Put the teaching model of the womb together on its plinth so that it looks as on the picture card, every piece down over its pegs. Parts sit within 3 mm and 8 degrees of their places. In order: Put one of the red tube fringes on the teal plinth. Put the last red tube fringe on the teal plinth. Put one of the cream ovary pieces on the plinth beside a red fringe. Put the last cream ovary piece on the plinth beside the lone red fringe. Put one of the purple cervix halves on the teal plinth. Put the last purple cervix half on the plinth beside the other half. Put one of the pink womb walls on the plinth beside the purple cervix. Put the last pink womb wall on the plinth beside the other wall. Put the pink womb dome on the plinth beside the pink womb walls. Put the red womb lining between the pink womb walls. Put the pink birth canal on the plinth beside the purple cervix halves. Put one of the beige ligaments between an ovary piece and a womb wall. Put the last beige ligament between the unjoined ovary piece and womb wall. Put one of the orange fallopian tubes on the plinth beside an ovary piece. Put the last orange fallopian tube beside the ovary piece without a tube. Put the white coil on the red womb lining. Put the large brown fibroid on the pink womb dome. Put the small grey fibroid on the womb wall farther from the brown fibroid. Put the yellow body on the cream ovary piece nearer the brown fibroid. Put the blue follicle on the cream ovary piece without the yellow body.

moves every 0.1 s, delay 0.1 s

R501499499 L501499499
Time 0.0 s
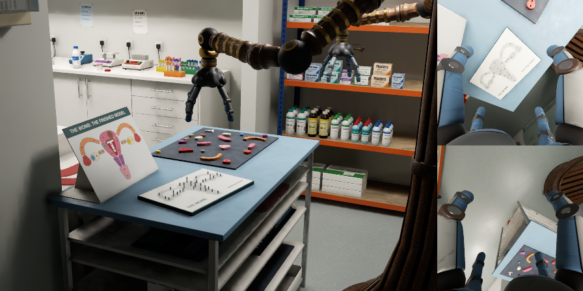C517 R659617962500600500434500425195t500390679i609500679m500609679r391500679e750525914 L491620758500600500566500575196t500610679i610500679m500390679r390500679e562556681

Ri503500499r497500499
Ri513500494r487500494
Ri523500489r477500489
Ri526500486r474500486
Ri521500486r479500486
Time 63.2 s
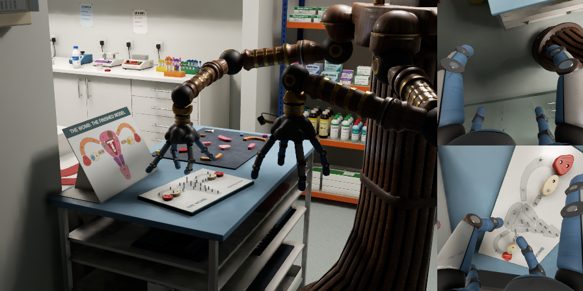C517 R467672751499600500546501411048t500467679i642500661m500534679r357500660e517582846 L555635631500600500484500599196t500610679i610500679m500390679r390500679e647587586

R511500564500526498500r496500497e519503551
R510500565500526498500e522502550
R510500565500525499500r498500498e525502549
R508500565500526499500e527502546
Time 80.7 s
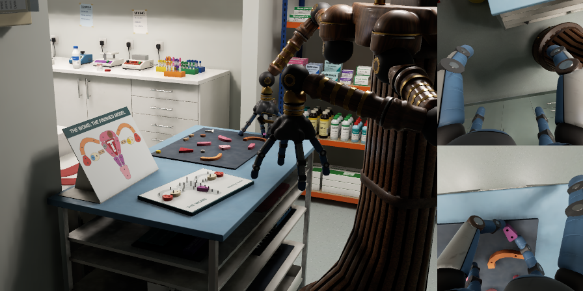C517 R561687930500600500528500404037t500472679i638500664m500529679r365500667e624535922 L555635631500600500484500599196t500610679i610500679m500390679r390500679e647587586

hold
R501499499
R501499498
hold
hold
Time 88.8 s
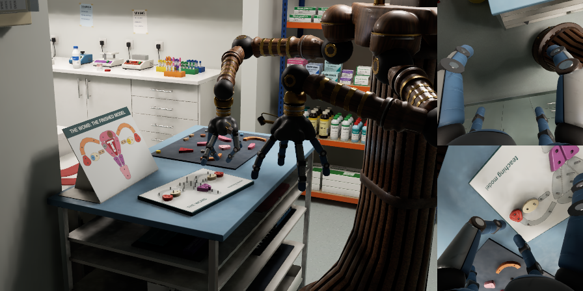C517 R507672784499600500414499551032t500474679i645500658m500526679r355500658e533569881 L556636631500600500484500599196t500610679i610500679m500390679r390500679e647588586

R521500562500499499500e539489546
R522500561500499499500e543490545
R522500561e545487541
R521500560e547486537
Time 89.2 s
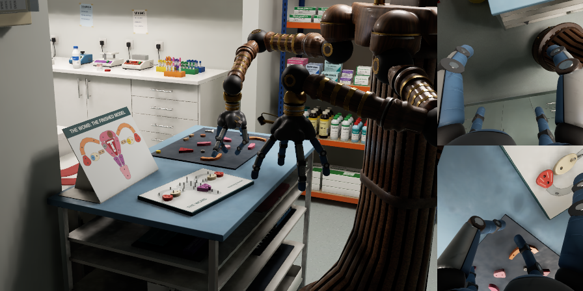C517 R517672811499600499413500550034t500473679i646500658m500526679r354500657e553564902 L556635631500600500484500599196t500610679i610500679m500390679r390500679e647587586

R521500560501499499500e550486535
R522499560e553484532
R522499561501499500500e555482528
R521500560500499500500e555483523
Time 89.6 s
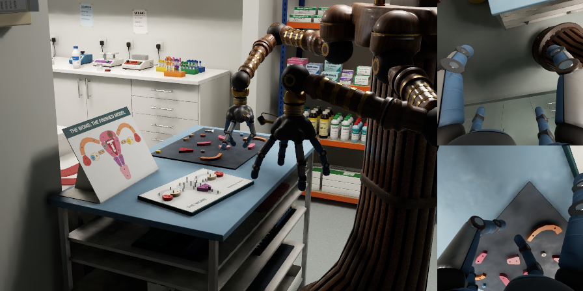C517 R526672838499600500412500548034t500473679i646500658m500526679r354500657e578556916 L555635631500600500484500599196t500610679i610500679m500390679r390500679e647587586

R521500560e554483518
R521500560e553484514
R521502559501499500500e550486510
R520505556e545489507
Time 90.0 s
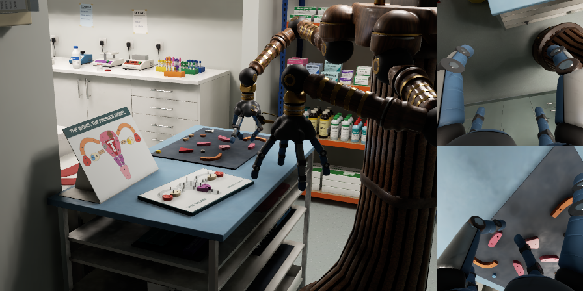C517 R535673864499600500412500547034t500473679i646500658m500526679r354500657e604549923 L556635631500600500484500599196t500610679i610500679m500390679r390500679e647588586

R518507550e536492504
R513510535500500499500e523501503
R507510519e510505502
R503507507501500500500
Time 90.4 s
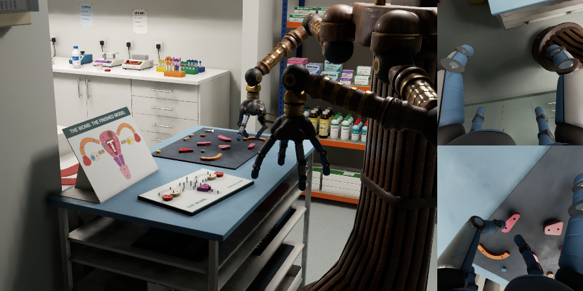C517 R541677880500600499412501547034t500473679i646500658m500526679r354500657e616548925 L556635631500600500484500599196t500610679i610500679m500390679r390500679e647587586

R501502501
hold
hold
R502505499
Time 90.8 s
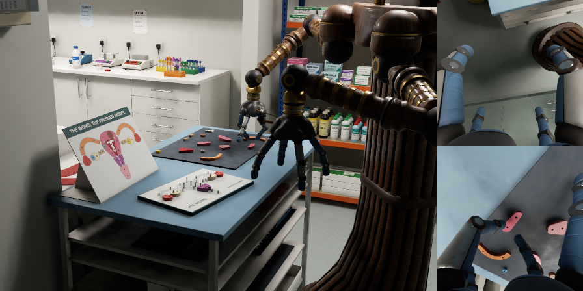C517 R541677881500600500412500547034t500473679i646500658m500526679r354500657e616549925 L555635631500600500484500599196t500610679i610500679m500390679r390500679e647587586

R501512499500499500500
R500517500
R500519500
R501515499
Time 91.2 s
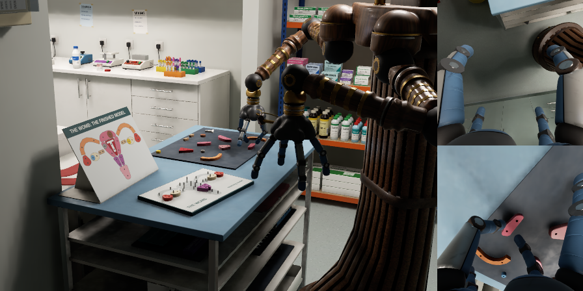C517 R541685880500600500411500546034t500473679i646500658m500526679r354500657e614555925 L555635631500600500484500599196t500610679i610500679m500390679r390500679e647587586

R501509500
R502504500
hold
hold
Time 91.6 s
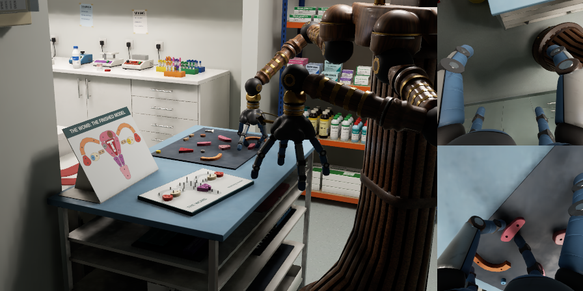C517 R541687880500600500411500546034t500473679i646500658m500526679r354500657e614557926 L555635631500600500484500599196t500610679i610500679m500390679r390500679e647587586

Rt500502500m500497500
Rt500505500m500495500
Rm500495500
Rt500502500m500498500
Rt500503499i497500503m500495498r503500503
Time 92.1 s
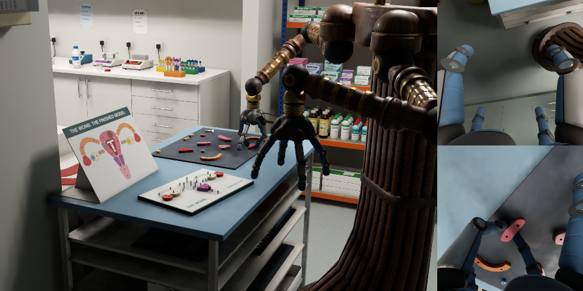C517 R541687880500600500411500546025t500478679i646500658m500522679r354500657e614557926 L555635631500600500484500599196t500610679i610500679m500390679r390500679e647587586

Ri494500505r506500505
Ri492500506m500495498r508500506
Ri493500506r508500506
Ri494500505r506500505
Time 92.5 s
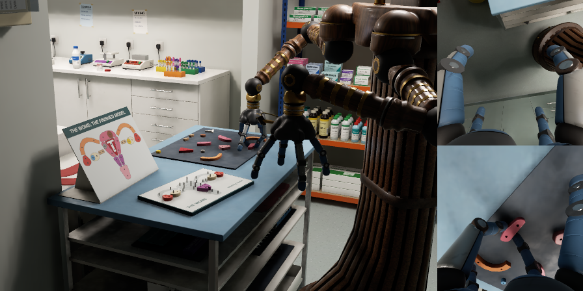C517 R541687880500600500411500546023t500478679i639500663m500521679r361500663e614557926 L555635631500600500484500599196t500610679i610500679m500390679r390500679e647587586

Rt500503499i495500504
Ri498500501r504500503
R501498500t500504498i499500500m500496498
R501492500i497500502m500495498r504500502
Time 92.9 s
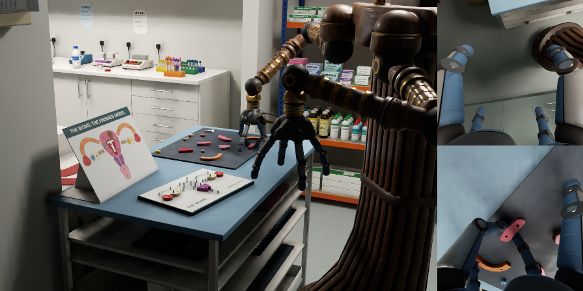C517 R541687880500600500411500546022t500479679i634500667m500521679r366500667e614557926 L555635631500600500484500599196t500610679i610500679m500390679r390500679e647587586

R500485499t500504498i494500504m500494497r505500503e499487499
R498479493500499500500i494500504r505500503e495484498
R494476484500497500500i495500503e488483497
R487480468500494500500
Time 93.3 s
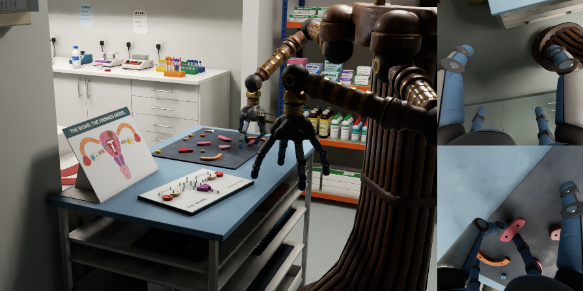C517 R540680878500600500411500545022t500479678i628500671m500521678r372500670e612550925 L556635631500600500484500599196t500610679i610500679m500390679r390500679e647587586

R480486455500491500500i498500501r502500501
R477492447500490500500
R476496445500489500500e444508487
R476499444500489500500e441510483
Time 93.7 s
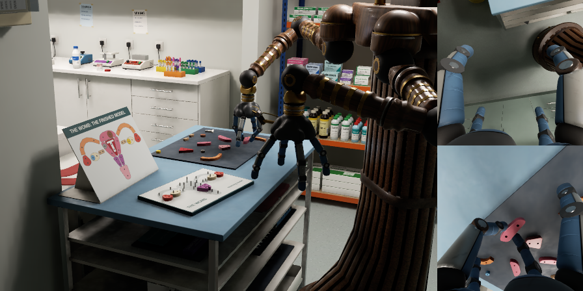C517 R531675858500600500405500532022t500479678i626500672m500520678r374500672e592552921 L555635631500600500484500599196t500610679i610500679m500390679r390500679e647587586

R476499444499489500500e442511479
R477499445499489500500
R477499445500490500500
R476499444500490501500e445512467
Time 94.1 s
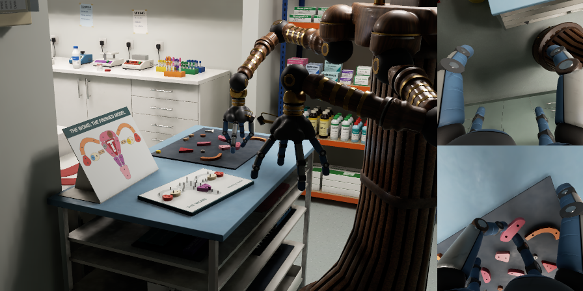C517 R520675834500600500401500516022t500479678i626500672m500520678r374500672e566558910 L555635631500600500484500599196t500610679i610500679m500390679r390500679e647587586

R476499444499489501500e449510465
R476499445499489500500e451510461
R476499445499489500500
R476499445500489501500
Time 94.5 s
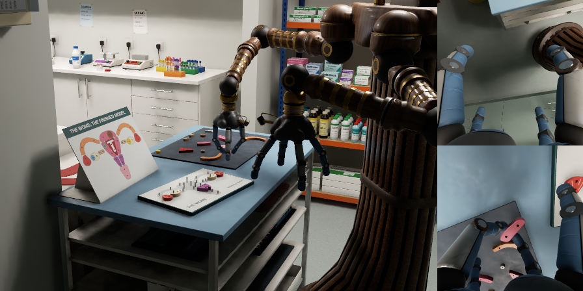C517 R508675809501600500400501500022t500479678i626500672m500520678r374500672e544562893 L555635631500600500484500599196t500610679i610500679m500390679r390500679e647587586

R477500445500490501500e459510453
R476499445499490501500e463507451
R476499445499489501500
R476499446499489501500
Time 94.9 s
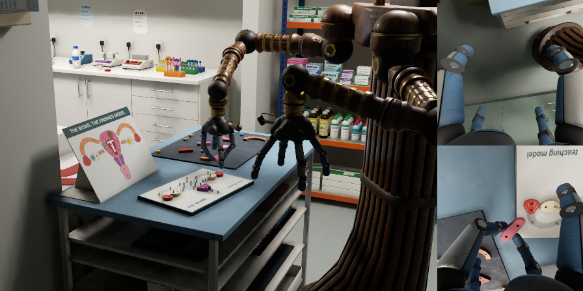C517 R497675784501600500401501483022t500479678i626500672m500520678r374500672e528566872 L555635631500600500484500599196t500610679i610500679m500390679r390500679e647587586

R477500446499489501500e473508447
R477500447500490501500
R477501448500490501500
R481505457499492501500i499500500m501495498r501500501
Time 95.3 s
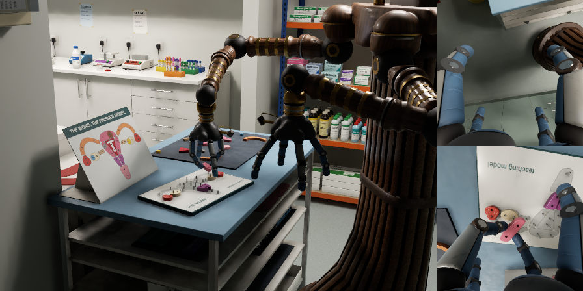C517 R486675759501600501405501468022t500479678i626500672m500520678r374500672e517570849 L555636631500600500484500599196t500610679i610500679m500390679r390500679e647587586

R486509469499494501500e491511466
R493511485
R499510497499499501500
R501506502
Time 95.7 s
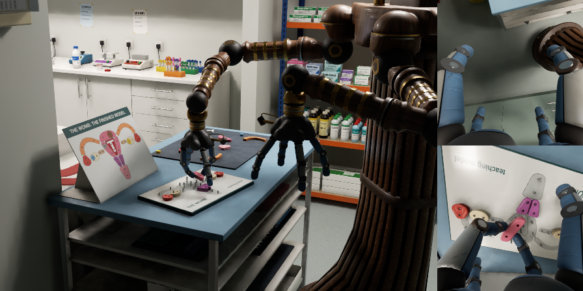C517 R481680747501600500408501460022t500479678i625500672m500521679r375500672e515574840 L555636630500600500484500599196t500610679i610500679m500390679r390500679e647587585

hold
hold
hold
hold
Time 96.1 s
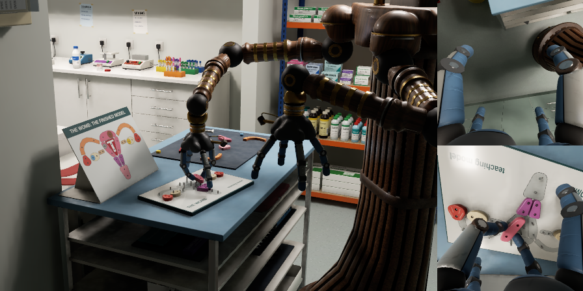C517 R481681748500600500408500460022t500479678i625500672m500521679r375500673e515574840 L556635631500600500484500599196t500610679i610500679m500390679r390500679e647587586

hold
R501499503
hold
hold
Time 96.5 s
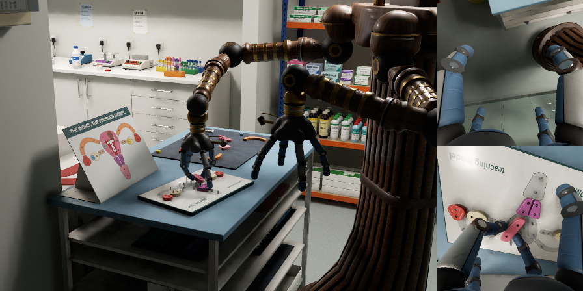C517 R481681748500600500408500460022t500479678i625500672m500521679r375500673e515574841 L555636631500600500484500599196t500610679i610500679m500390679r390500679e647587586

hold
R501500501
R501501501
R501503501
R501504501
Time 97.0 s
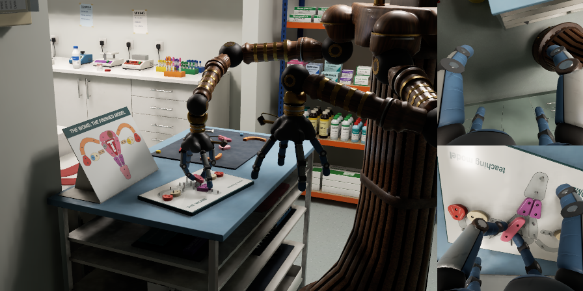C517 R481681748500600500408500460022t500479678i625500672m500521679r375500673e515575840 L555636631500600500484500599196t500610679i610500679m500390679r390500679e647587586

R501505501
R501506501
R501506502
R501505502
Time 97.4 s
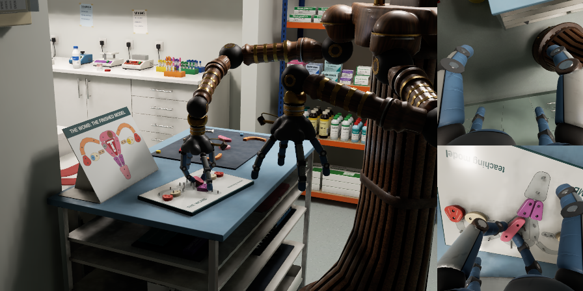C517 R481684748500600500408500460022t500479678i625500672m500520679r375500673e515577840 L555635631500600500484500599196t500610679i610500679m500390679r390500679e647587586

R501503501
Ri502500499m501496498r498500499
hold
Rt500504498i501500500m502495498r499500499
Rt500503498m501496498
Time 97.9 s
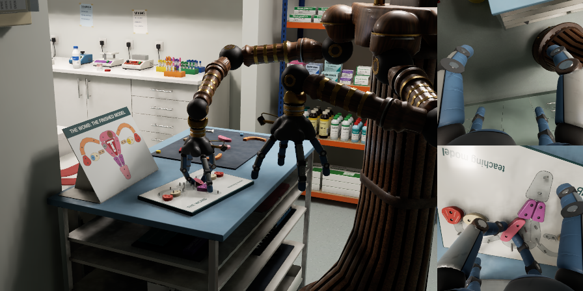C517 R481685748500600500408500460023t500479678i626500672m499521679r374500671e515577840 L555636631500600500484500599196t500610679i610500679m500390679r390500679e647587586

Rt500501499m500499499
Rt500499500i499500500m500501500
Rt500499500m500502500
Rt500498500m500502500r500500501
Rt500498500m500503500
Rt500498500m501503500
Rt500499500
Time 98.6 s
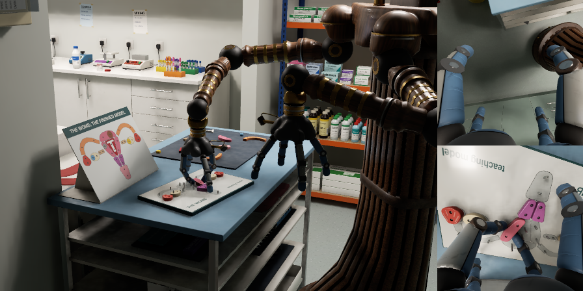C517 R481685748500600500408500460027t500476678i625500672m499523678r373500672e515577840 L555636631500600500484500599196t500610679i610500679m500390679r390500679e647587586

R501498501r501500500
R501492501m501502501
R500485501t500499500m501503501e498490497
R500479503500499500500
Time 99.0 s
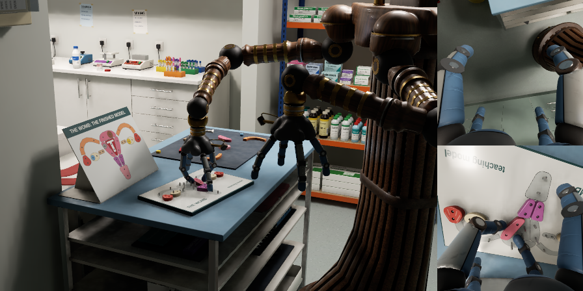C517 R481682748500600500408500460030t500475678i626500672m499525679r374500672e515575840 L555636631500600500484500599196t500610679i610500679m500390679r390500679e647588585

R502476509500497500500t500499500i509500495r491500494
R501479527500492500500i512500493r486500490
R500484545500486500500t500499501i513500491r485500489e510487535
R500490558500482499500i511500492r489500492e515486544
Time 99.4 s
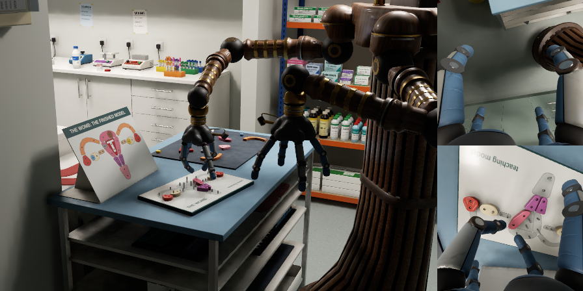C517 R481673759499600500414499449033t500474679i637500665m500527679r362500664e518568851 L555636630500600500484500599196t500610679i610500679m500390679r390500679e647587586

R501495563500480499500t500499500i508500493r493500495e519490547
R501499563500479499500i505500496r496500497e522494547
R500499563500479500500e524494543
R501500563501480500500i504500496e525494541
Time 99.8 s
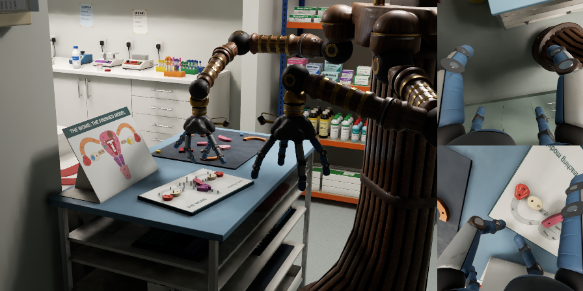C517 R481672786500600499435499424034t500473679i644500660m500527679r354500658e528564873 L556635631500600500484500599196t500610679i610500679m500390679r390500679e647588586

R501499563501480500500i502500498e526493538
R501499564500480499500i502500498e528494537
R500500564500480499500i503500497e528495533
R500500564501479500500e528496531 Le498500499
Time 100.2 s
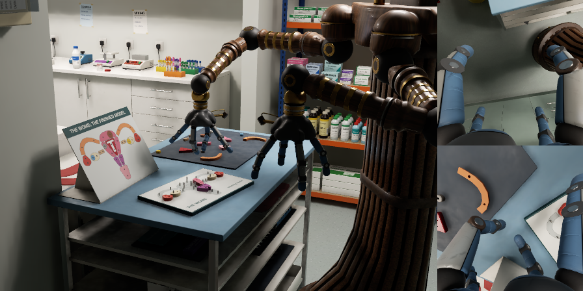C517 R481672814500600499461499408034t500473679i644500660m500527679r354500658e541560890 L556635631500600500484500599196t500610679i610500679m500390679r390500679e647588585

R501499563501479500500e529497529
R501498563500480500500e529494526
R501501563500480500500e529498524
R500499563501480500500e527499521
